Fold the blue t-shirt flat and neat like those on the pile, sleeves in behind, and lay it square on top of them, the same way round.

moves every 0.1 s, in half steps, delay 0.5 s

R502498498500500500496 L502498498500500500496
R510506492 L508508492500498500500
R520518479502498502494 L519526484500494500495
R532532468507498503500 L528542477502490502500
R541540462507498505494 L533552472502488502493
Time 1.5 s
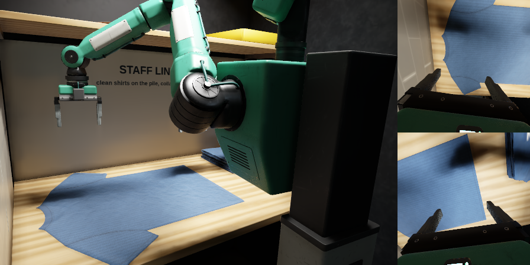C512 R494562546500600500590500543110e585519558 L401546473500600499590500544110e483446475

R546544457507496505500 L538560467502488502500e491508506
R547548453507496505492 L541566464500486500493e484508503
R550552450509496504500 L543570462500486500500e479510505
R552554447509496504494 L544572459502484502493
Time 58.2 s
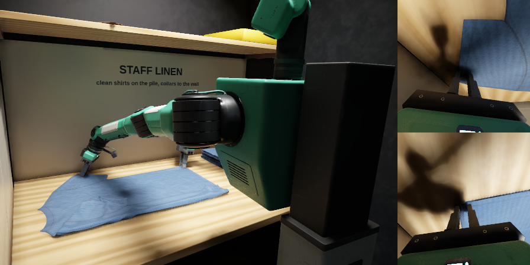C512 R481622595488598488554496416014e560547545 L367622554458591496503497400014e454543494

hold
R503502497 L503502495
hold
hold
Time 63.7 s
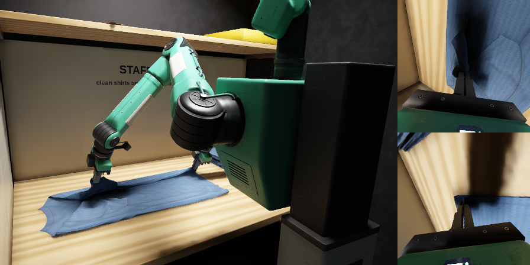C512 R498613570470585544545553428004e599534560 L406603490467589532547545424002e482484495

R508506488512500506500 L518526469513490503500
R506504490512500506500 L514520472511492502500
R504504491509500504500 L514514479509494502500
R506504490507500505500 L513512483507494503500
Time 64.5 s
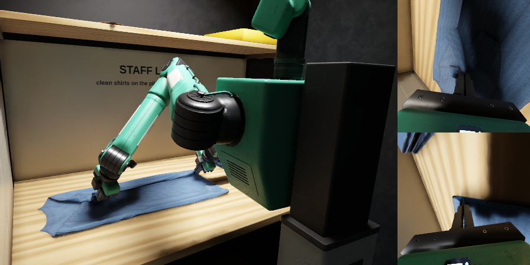C512 R500617566463573558539569439004e602540560 L414614477459581543555559441002e479502501

L502498500
hold
hold
hold
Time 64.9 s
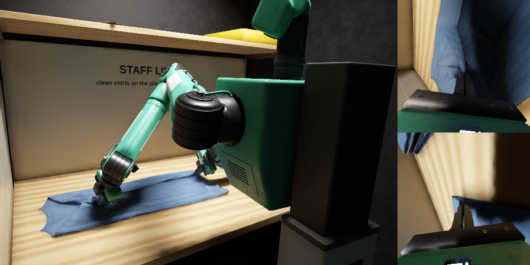C512 R501617565462571559538571440004e602542559 L415616476457579544555561443002e478506502

L500500498
R500498500 L498500498
hold
hold
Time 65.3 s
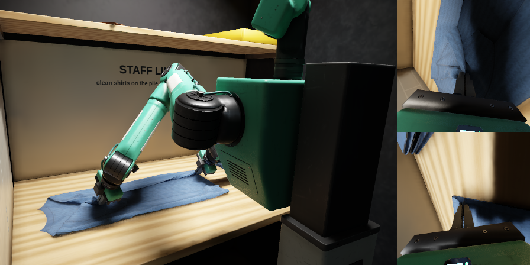C512 R501617565462571559538571440004e603542559 L415616476457579544555561444002e479506502

hold
R501498496 L505498495
R503498493 L508498492500502498500
R507498492 L510500490497502497500
R506498490 L510500488497502497500
R506500490 L511498487495502497500
R506500490 L513498487495502497500e497490497
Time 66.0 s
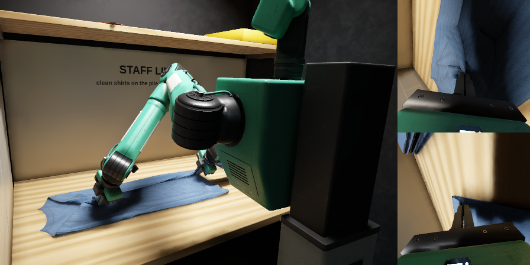C512 R501617565462571559538571440004e603542559 L415616476457579544555561444002e479506502

R508498490 L513498487497502497500e495490497
R506498490 L511500485497502495500
R504498491e496494501 L510498488497502497500
R505498493e496492501 L508498492497502497500
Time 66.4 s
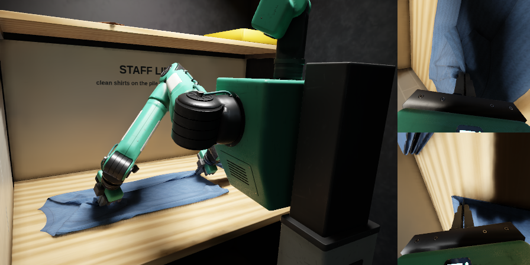C512 R502617564462571559538571440004e603542559 L417616474459581543556559442002e479506502

Re500498500
R502498498 L502498498
hold
hold
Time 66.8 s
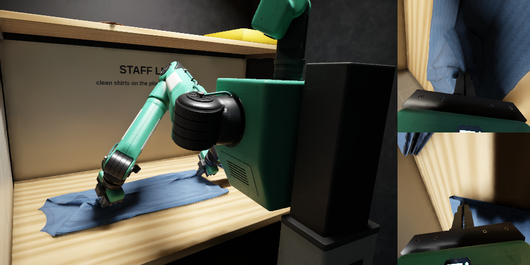C512 R503618562462571559538571440004e603542560 L419616471462583541557556439002e478504501

hold
hold
hold
R502496498500500500514 L502498498500500500516
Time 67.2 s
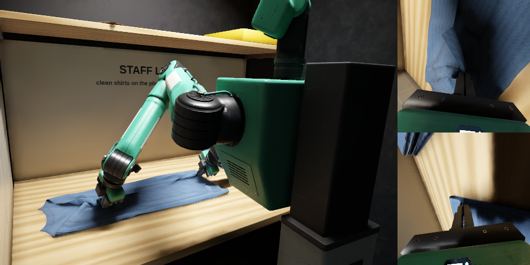C512 R503618561462571559538571440004e603542560 L420616471463584540557554438002e478504501

hold
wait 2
R500498500 L500498498500500500504
hold
R501496496 L503496497498500498500
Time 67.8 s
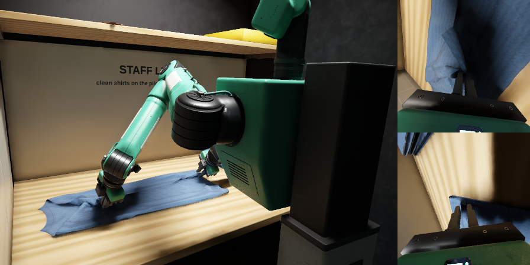C512 R503617561462571559538570440018e603542560 L420616470463584540557554438016e478504501

R506490488502500500503 L507490492495500495500
R513484483502500500504 L511482487490500492500
R516476478 L515474482487500489500
R516466472500500500506 L516466482487500489506
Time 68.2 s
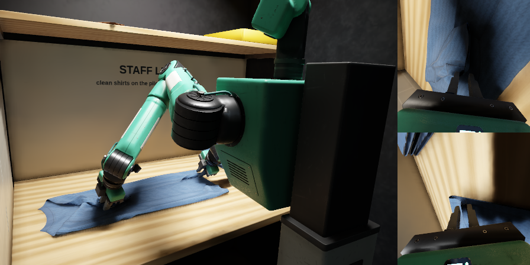C512 R503617561462571559538571440018e603542560 L420616470463584540557554438022e478504501

R519452467 L518458480489500488500e507432478
R521442467500500500507 L516452482489500488510e508422470
R520432471 L515446484487500489500e512416462
R514440479 L510452490490500490500
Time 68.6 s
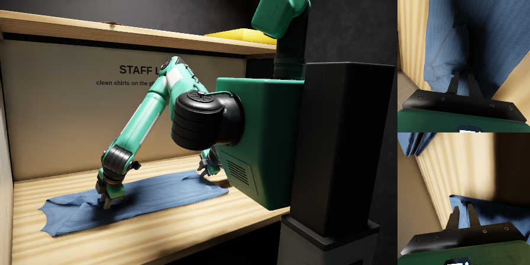C512 R505615559462571560538571441022e605541560 L422613468468588534560547435022e479497499

R506464488 L505472493
hold
hold
L500500500
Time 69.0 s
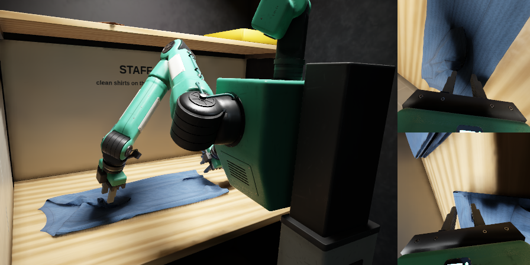C512 R509605553462571560538571441035e607537560 L425604465475593528563538432035e480486495

hold
hold
R502498498 L498502500498488498500
L493506504495474495500
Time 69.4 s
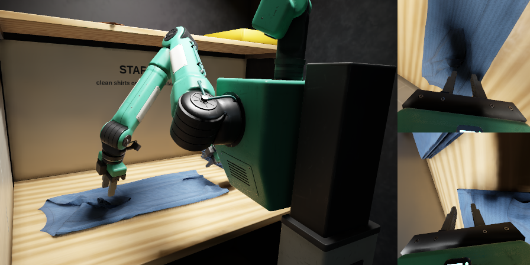C512 R510599551462571560538571441035e608532561 L426600464478594524564533431035e482477491

L489506507494466493500
L489506507494464493497e479472478
L489506507494464491500e470470474
L491508504496464491500e476484485
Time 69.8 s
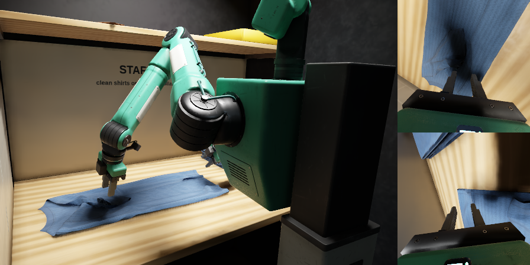C512 R510599551462571560538571441035e608532561 L426600464478594524565533431035e482477491

L491508504496464493500e489500496
L491508506496464493500e495508503
L491506506498464490500e493508504
L491506504498464490500e488508503
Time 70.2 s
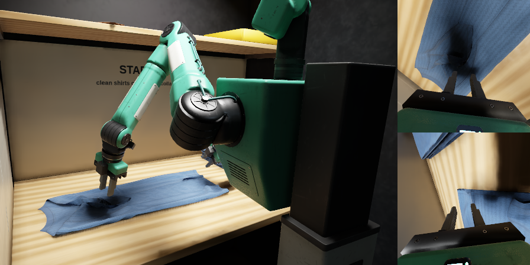C512 R510599551462571560538571441035e608532561 L423601466478597513583525450032e478471487

L491508504498464490500e484508502
L491508504500464492500
L489508507500464492500
L491506506500464490500
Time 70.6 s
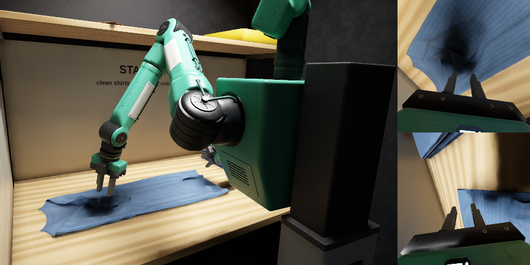C512 R510599551462571560538571441035e608532561 L421603468481598505594519473032e477472487

L491506504500464490500
L491506504502464491497
L491508504502464491500
L491508504502464491500
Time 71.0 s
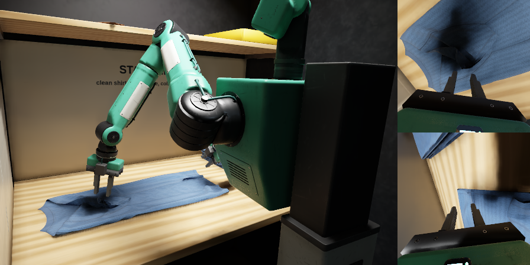C512 R510599551462571560538571441035e608532561 L419605469486599501599514495032e474473487

L493510504503470493500
L496516501503478495500
L500520500502480498500
L502524500502478498500
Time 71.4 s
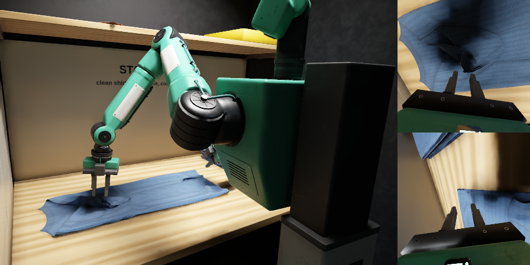C512 R510599551462571560538571441035e608532561 L417607471493600498597507521029e473477489

L502524500502480498500
L500520498502482498500e492526510
L500512498502488500500e498522509
hold
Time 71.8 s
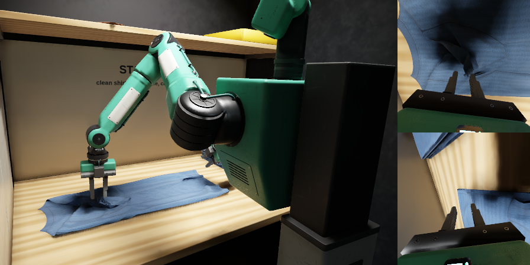C512 R510599551462571560538571441035e608532561 L415610471498600499591502542029e470483491

hold
L502498500500500500492
hold
hold
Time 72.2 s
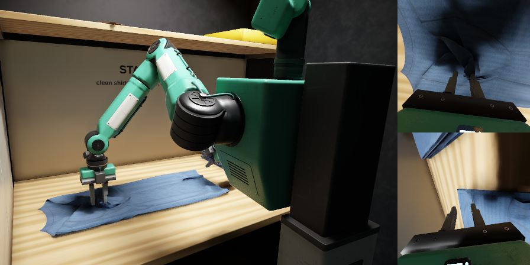C512 R510599551462571560538571441035e608532561 L415615471500600500585500553029e469486492

L502498498500500500492
hold
hold
hold
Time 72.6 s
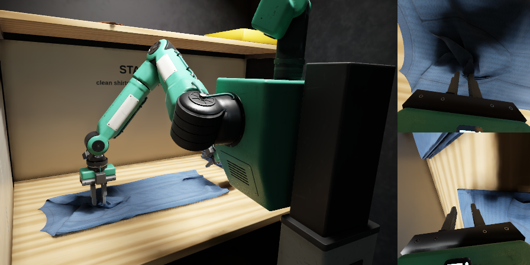C512 R510599551462571560538571441035e608532561 L415615472500600500584500554021e469487493

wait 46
L500500498500500500493
L500500498500500500493
L502498498
L502498498500500500495
hold
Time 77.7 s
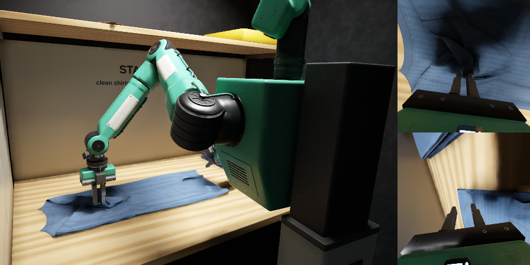C512 R510599551462571560538571441035e608532561 L415615472500600500584500554013e469487493

hold
hold
hold
hold
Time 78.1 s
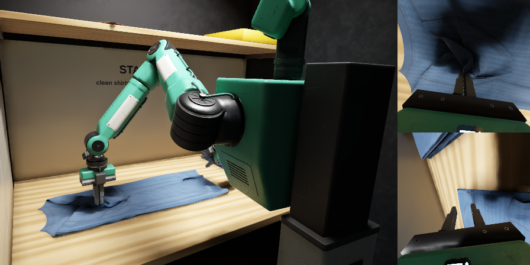C512 R510599551462571560538571441035e608532561 L415615472500600500584500554002e469487493

hold
L503494495503498497500e498504500
L502488491507494492500e496504501
L502484489508490490500e494506501
L501486487510488488500e483504498
L505490487511488485500e476508495
L505492485513488483500e475516497
L505496485515488482500e471524498
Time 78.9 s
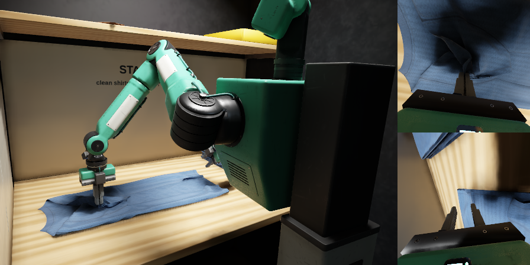C512 R510599551462571560538571441035e608532561 L416614471502600501583498555002e468487493

L503498485516486482500e459524493
L504502483520484479500e443518482
L504504483522484479500e429510469
L505506485520486479500e428506463
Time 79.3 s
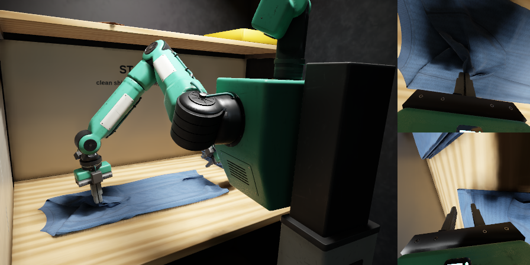C512 R510599551462571560538571441035e608532561 L416612469511599509578486561002e465488492

L507506486520486481500
L508506488519486484500
L508506490517484486500
L507506492514486489500
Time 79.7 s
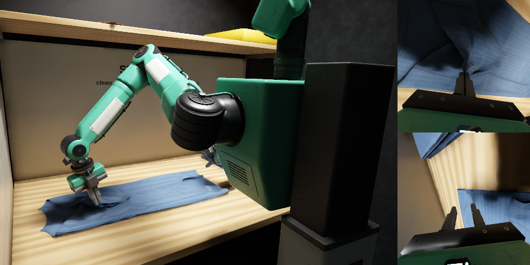C512 R510599551462571560538571441035e608532561 L417612466523595523568468566002e457492490

L507506494510488492500
L505504495507494494500
hold
hold
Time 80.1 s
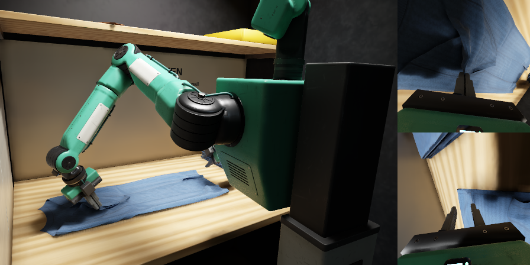C512 R510599551462571560538571441035e608532561 L418614463532586540554448567002e440493480

hold
hold
hold
L502498500
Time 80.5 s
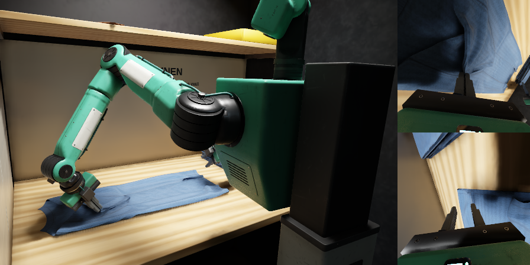C512 R510599551462571560538571441035e608532561 L419615463534582547547442566002e435494476

hold
L504498499
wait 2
L502496500500500500516
L502496500500500500520
L502496500
L502496498
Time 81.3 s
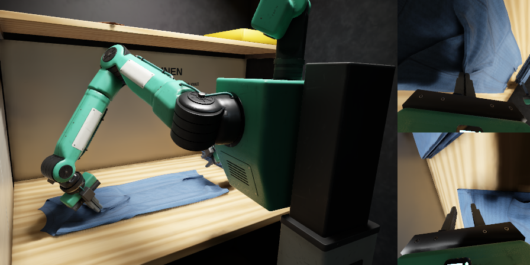C512 R510599551462571560538571441035e608532561 L419615463534582547548442566002e435494476

L496490493
L493482485500498500504
L490472482
L489464480500500500506
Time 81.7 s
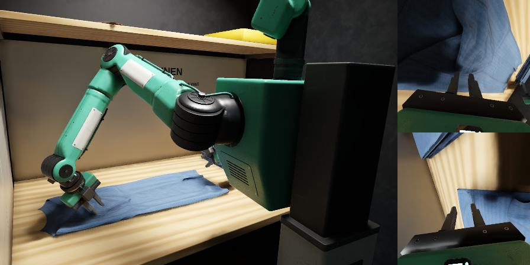C512 R510599551462571560538571441035e608532561 L419615463534582547548442567022e435494476

L489456480
L490454482498502502500
L493466487493506506500
L496480491488510509505
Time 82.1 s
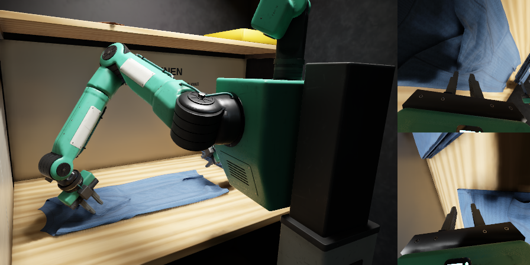C512 R510599551462571560538571441035e608532561 L418613461533582547547443567026e435493476

L498486492483514514500
L498484490480516519504
L498482490478518519500
L497482488478520521503
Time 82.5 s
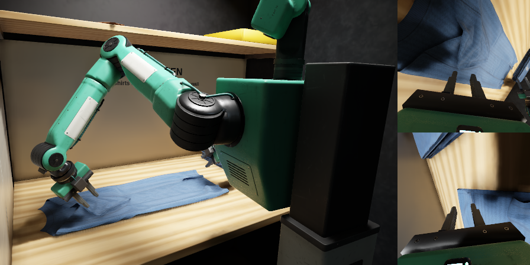C512 R510599551462571560538571441035e608532561 L415604457533583545549445567032e438486475

L497482488478520521500
L497484488480518521500
L496486491484516520500e553500525
L498488492487512515500
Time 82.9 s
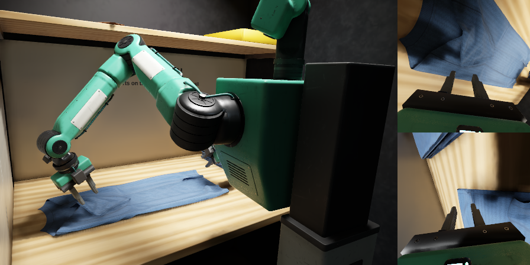C512 R510599551462571560538571441035e608532561 L414601455526592529563461568041e449485482

L499492494492506510500
L499498496497502503503
L500500498
hold
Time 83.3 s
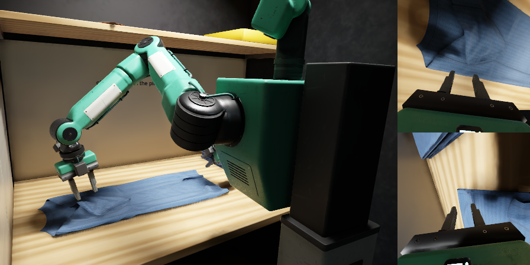C512 R510599551462571560538571441035e608532561 L413598453515598512576481562044e461485489

hold
hold
R497500505495488495500
R494504512488474492500
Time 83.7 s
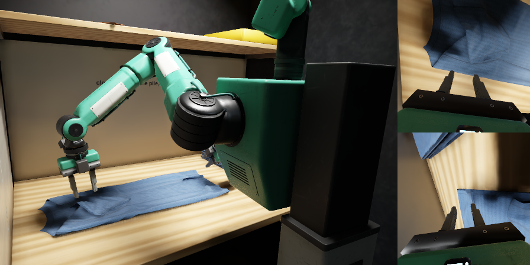C512 R510599551462571560538571441035e608532561 L412597452511599508578486561047e465485490

R493504516486468491500e533466501
R493504514488466490503
R491502514489466488500
R492504512489466488500
R492504512489466488500
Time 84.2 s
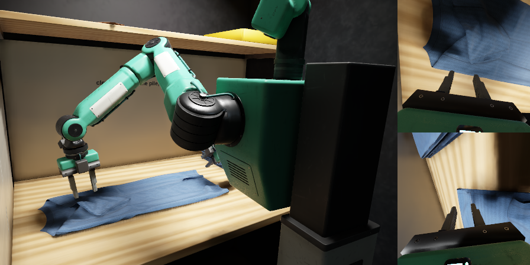C512 R509599552460573556543568441035e611530561 L412597452511599508578486561047e465485490

R493504514491468486500
R491504514493468485500
R490504512493466485503 L502498498
R492504512493466485500
